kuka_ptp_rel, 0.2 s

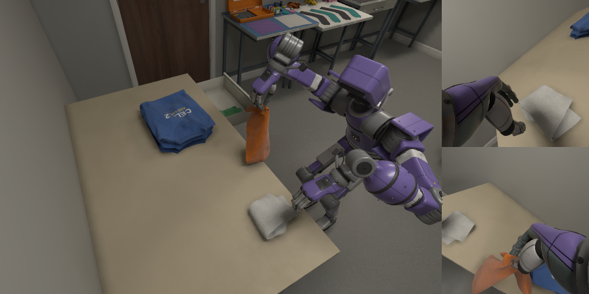R joints 158 28 -71 76 85 -108 46, 568 -124 1110, -12 -1 -99, 99 1 -13, 3, tips 12 41 123, 22 57 125, 5 61 126, -12 54 122. L joints 131 56 -67 104 70 -78 37, 618 216 948, 14 -3 -99, -98 17 -14, 43, tips 15 -18 124, 21 -76 126, 4 -76 126, -13 -76 122. Torso joints 219. Base. Camera 1089 473 1697, -34 -60 -73, -88 48 2

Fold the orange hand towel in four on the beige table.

R: PTP_REL {A1 -0.38, A2 1.47, A3 1.16, A4 3.87, A5 2.07, A6 -1.93, A7 2.93}
R: GRIP(0.4)
L: GRIP(42.9)
